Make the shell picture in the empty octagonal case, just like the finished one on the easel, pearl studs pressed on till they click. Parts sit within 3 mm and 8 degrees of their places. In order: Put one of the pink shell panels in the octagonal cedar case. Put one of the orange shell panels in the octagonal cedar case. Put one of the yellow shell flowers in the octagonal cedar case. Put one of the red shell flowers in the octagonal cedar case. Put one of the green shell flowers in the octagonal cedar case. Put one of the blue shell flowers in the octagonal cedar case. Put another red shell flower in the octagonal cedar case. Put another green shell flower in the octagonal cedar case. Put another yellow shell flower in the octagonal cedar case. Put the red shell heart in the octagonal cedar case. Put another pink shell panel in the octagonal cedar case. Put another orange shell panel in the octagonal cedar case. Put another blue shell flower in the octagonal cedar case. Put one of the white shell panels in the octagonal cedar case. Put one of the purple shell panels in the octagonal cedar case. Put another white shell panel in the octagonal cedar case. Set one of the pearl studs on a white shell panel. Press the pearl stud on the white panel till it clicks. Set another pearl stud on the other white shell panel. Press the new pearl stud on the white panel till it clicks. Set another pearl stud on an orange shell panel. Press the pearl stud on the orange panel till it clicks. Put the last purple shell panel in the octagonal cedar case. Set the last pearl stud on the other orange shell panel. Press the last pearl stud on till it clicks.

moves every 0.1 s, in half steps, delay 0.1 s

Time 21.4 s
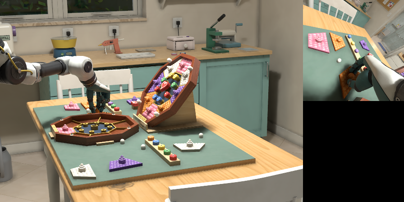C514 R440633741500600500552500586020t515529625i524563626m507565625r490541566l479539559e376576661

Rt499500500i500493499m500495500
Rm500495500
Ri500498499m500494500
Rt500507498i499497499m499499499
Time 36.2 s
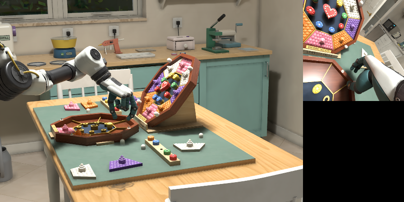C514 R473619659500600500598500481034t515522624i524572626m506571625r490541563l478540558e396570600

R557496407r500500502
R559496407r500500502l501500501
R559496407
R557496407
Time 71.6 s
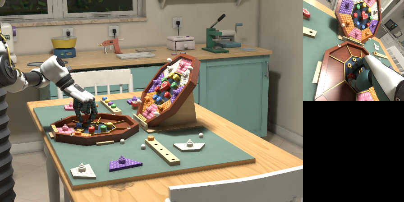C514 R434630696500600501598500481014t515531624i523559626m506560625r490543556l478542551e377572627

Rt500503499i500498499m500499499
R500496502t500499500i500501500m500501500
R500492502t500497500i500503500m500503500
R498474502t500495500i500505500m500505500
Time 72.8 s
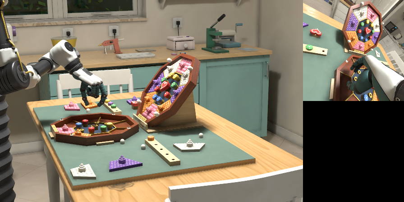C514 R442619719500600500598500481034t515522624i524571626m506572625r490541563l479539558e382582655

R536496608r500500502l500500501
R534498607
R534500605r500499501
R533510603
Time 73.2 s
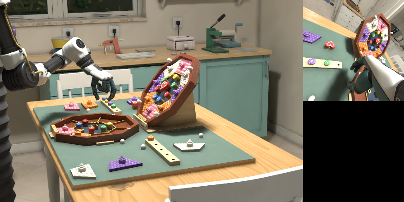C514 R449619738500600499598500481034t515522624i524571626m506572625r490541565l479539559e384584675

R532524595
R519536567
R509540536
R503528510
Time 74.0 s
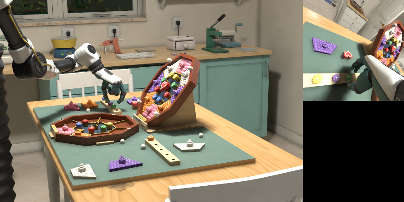C514 R456627759500600500598500481034t515522624i524571626m506572625r490540566l479539559e386579696

hold
hold
R496496497
hold
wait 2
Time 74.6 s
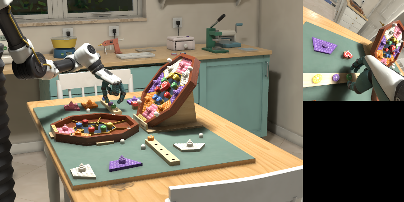C514 R456627758500600500598500481034t515522624i524571626m506572625r490540566l479539559e386579696

R498508498t500504500i500494500m500495500
R498520498
R498520498i500494500m500495500
R498512500t500503500i500494499m500495500
R498504500t500503500i500494500m500495500
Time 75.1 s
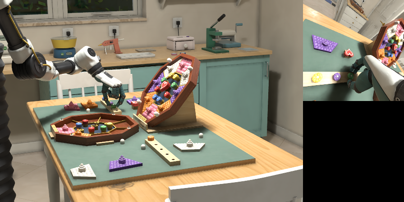C514 R456631758500600500598500481025t515526624i524565626m506566625r490540566l479539559e385579696

Rt500503500i500494500m500495500
Rt499503500i500495500m500495500
Rt499504500i500498500m500495500
Rt500499500i500500499m500495500
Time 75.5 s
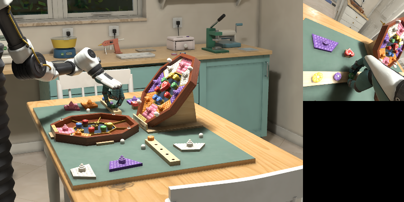C514 R456632758500600500598500481017t515528624i524560626m506561625r490540566l479539559e385579696

Rt500504499i499496499m500499499
Rt501508498i499494498m500497498r500500497l500501498
R496494499t501510498l501500497
R496474499i499494498m499496498r500500497l501501497
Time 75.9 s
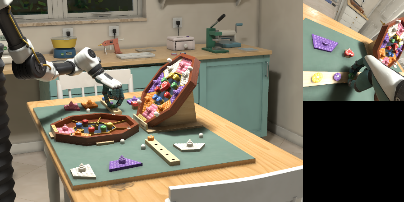C514 R456632758500600500598500481015t515529624i524559625m507560625r490540564l479539558e385579696

R497452496r500500497l501501497
R495438477r500500497
R490438452l500500498
R482456421t501510498r500500497l500500498
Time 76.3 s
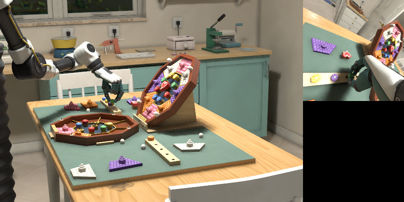C514 R455624757500600500598500481014t515530624i524558625m506560625r490540561l479540555e386580694

R478476396t501511497i499494498m500495498l500500498
R475490384t501512497i499493498r500501497l500501498
R475494384t501513496m500494498l500501498
R475498384
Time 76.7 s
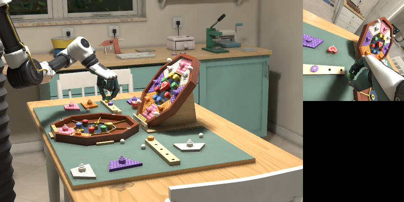C514 R452618738500600500598500481014t515530624i524558625m506560625r490540558l479540553e386583674

R475498384i498493498r500501499l500501499
R475500386t501511497m500495498
R476506392t500508498i498494498m500496498r499501499
R480524411r499501499
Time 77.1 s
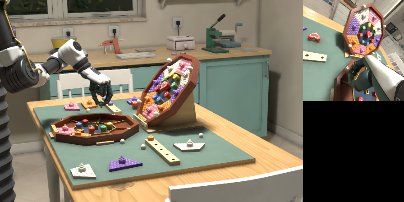C514 R447619714501600500598500481013t515530624i524558626m506560625r490541557l478542551e389577644

R484538435
R490536466r500501499
R497524492
hold
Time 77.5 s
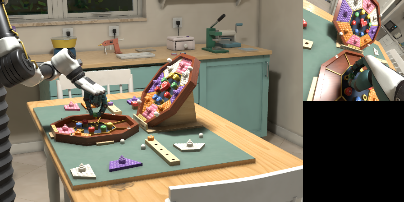C514 R444625699500600500598500481014t515530624i524558626m506559625r490542556l478542551e389570629

R499502504
hold
hold
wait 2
R499498504
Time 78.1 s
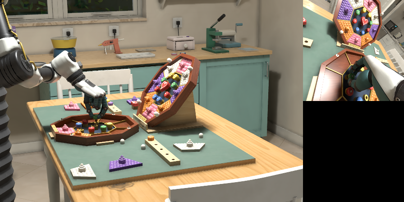C514 R444627699500600500598500481014t515530624i524558626m506559625r490543556l478542551e389570629

R499498506
hold
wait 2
R500498502
R502498502
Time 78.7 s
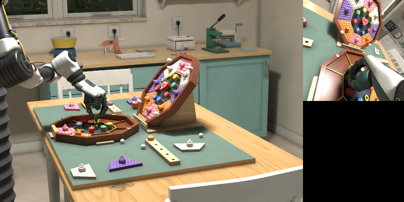C514 R444627699500600500598500481014t515530624i524558626m506559625r490543556l478542551e389570629

R501500504
R499506504
R499510504
R500510502
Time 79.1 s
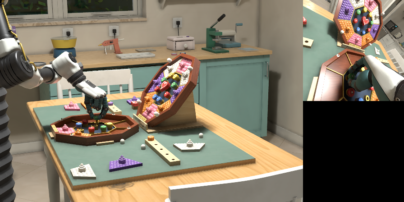C514 R444628699500600500598500481014t515530624i524558626m506559625r490543556l478542551e389571630

R500508502
R498508502
R498504502
hold
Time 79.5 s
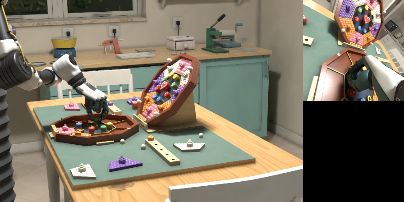C514 R444630699500600500598500481014t515530624i524558626m506559625r490543556l478542551e387572631

hold
Rt501505499i499497499m500498499
R500496502t500499500i500499500m500499500
Rt500498500i500502500m500502500
R500494502t500496500i500504500m500505500
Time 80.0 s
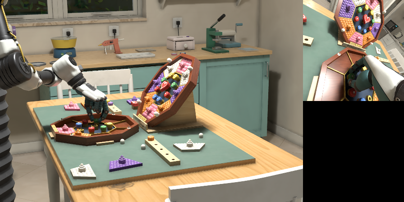C514 R444630699500600500598500481015t515529624i524559626m506560625r490543556l478542551e387571631

R498474502t500491500i501514500m500512500r500499502l500499501
R497454508t500492500i500513500m500511500r500498506l501497503
R501446526t500497500i500509500m500507500r500499505l501498505
R501450551r500499503l500499503
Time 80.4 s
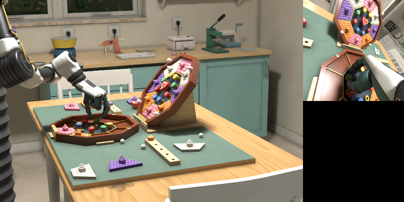C514 R444626700500600500598500481033t515521625i524569626m506570625r490541558l478541552e390570629

R502466577r500500502l500500502
R501482597i500499500r500500502l500500502
R502494607r500500502
R504496609r500500502
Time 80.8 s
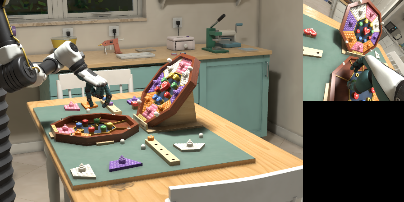C514 R445619713500600500598500481035t515522624i524572626m506572625r490541562l478539556e387578645

R504498607r500500502l501500502
R502498607r500500502
R502498607r500500502
R502498605l500500502
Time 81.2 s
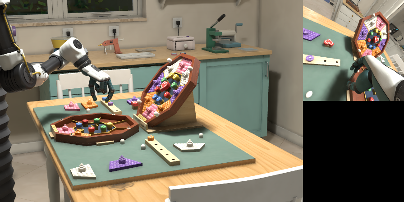C514 R446619735500600500598500481034t515522625i524571626m506572625r490541564l479539558e381584671

R502496605l500500501
R502496605
R502496605
R502500603
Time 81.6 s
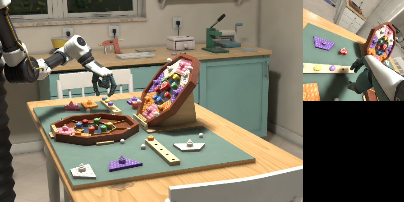C514 R447619757500600499598500481034t515522625i524571626m506572625r490541566l479539559e380581694

R501512601
R500526591
R500536563
R500538532
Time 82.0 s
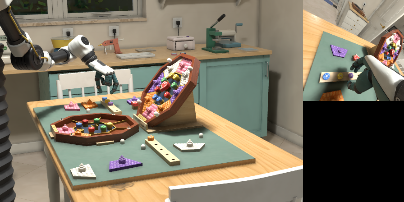C514 R448622778500600499598500481034t515522625i524571626m506572625r490541566l479539559e381572714

R499526508
R498508500
hold
hold
